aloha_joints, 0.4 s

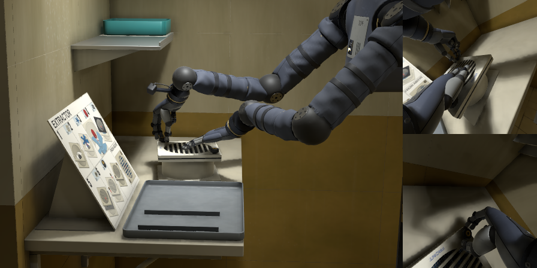R joints 41 17 -32 73 -5 -98 80, 635 -283 105, 0 -1 -100, 45 -89 1, 32, tips 15 23 124, 25 69 126, 7 71 125, -10 42 58, -22 41 52. L joints 44 7 -80 85 14 -48 49, 482 -162 51, 8 -19 -98, -77 61 -19, 30, tips 55 -104 75, 27 -144 97, 4 -154 102, -18 -145 97, -40 -122 85. Torso joints 780. Camera 710 1782 563, -9 -97 -21, -100 9 1
[0.764, 0.122, -1.401, 1.485, 0.250, -0.845, 0.863, 0.31, 0.055, -0.104, 0.075, 0.027, -0.144, 0.097, 0.004, -0.154, 0.102, -0.018, -0.145, 0.097, -0.040, -0.122, 0.085, 0.709, 0.295, -0.552, 1.279, -0.084, -1.709, 1.399, 0.33, 0.015, 0.023, 0.124, 0.025, 0.069, 0.126, 0.007, 0.071, 0.125, -0.010, 0.042, 0.058, -0.022, 0.041, 0.052, 0.780]

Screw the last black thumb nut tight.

[0.775, 0.114, -1.408, 1.459, 0.307, -0.855, 0.844, 0.29, 0.055, -0.103, 0.075, 0.027, -0.144, 0.096, 0.004, -0.151, 0.105, -0.018, -0.134, 0.108, -0.040, -0.122, 0.086, 0.618, 0.537, -0.587, 1.486, 0.279, -1.314, 0.828, 0.35, 0.015, 0.023, 0.124, 0.024, 0.071, 0.126, 0.007, 0.072, 0.125, -0.010, 0.040, 0.064, -0.021, 0.039, 0.059, 0.779]
